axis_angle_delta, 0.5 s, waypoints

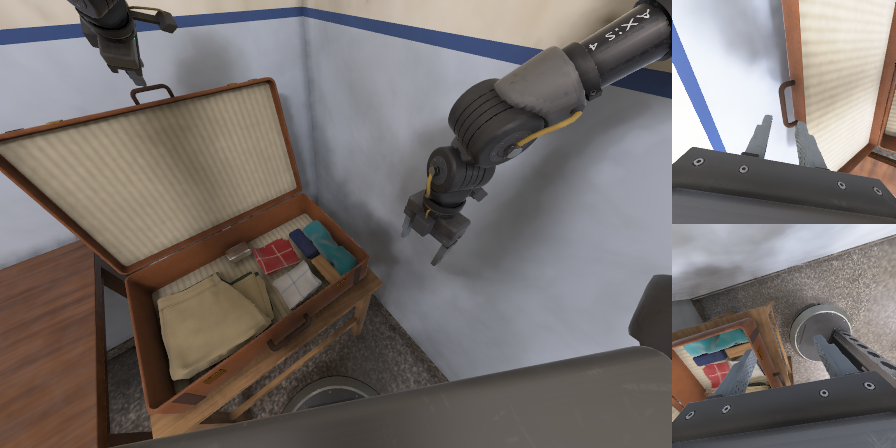R 394 -247 337, 0 1 -100, -90 -43 0, 81. L 773 338 601, 62 34 -71, -75 -1 -66, 33. Base. Head -9 49. Camera 127 -12 752, 65 -10 -75, -15 -99 0

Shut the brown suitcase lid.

right position: 0.0 0.0 0.0
left position: 2.2 1.2 -2.4; rotation: -0.66 -0.24 0.71 20.4; gripper: 2.4
base: 0.0 0.0 0.0
